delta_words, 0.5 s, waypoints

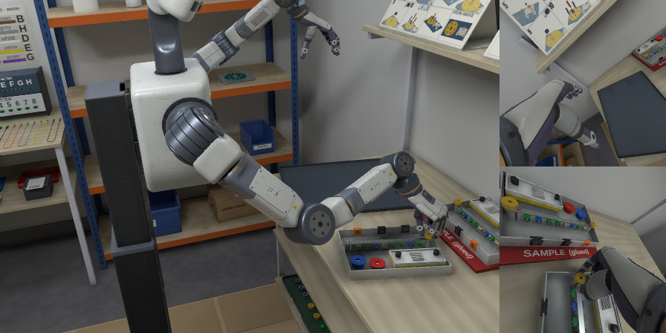R 455 762 1075, -1 100 1, 88 1 -48, 9, tips 13 30 124, 17 64 126, 7 45 70, -10 42 62, -22 41 56. L 209 350 1526, 0 100 0, -97 0 -23, 96, tips 15 12 123, 21 -106 124, 4 -106 125, -13 -107 122, -28 -104 102. Base. Camera 814, -3 44 90, 100 6 0

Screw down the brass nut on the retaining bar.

R right 0 tipaway 0 open 7t498496500i502504500m500500499l500500500 L right 0 B500500500
